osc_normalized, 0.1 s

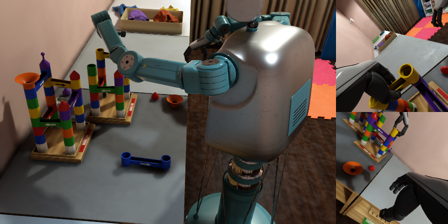R 460 -251 899, 0 0 -100, 87 50 0, 57, tips 15 11 124, 21 82 126, 4 83 126. L 681 95 985, 1 -1 -100, -59 80 -1, 18, tips 15 -27 124, 21 -60 125, 4 -61 124. Base. Camera -381 1066 1663, 50 -66 -57, -78 -63 4

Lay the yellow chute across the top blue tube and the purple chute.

[0.000, 0.000, 0.000, 0.000, 0.000, 0.000, -0.19, 0.000, 0.000, 0.000, 0.000, 0.000, 0.000, 0.000, 0.000, 0.000, -0.003, 0.002, -0.017, 0.000, 0.000, 0.000, 0.93, 0.000, 0.000, 0.000, 0.000, 0.000, 0.000, 0.000, 0.000, 0.000, 0.000, 0.000, 0.000]
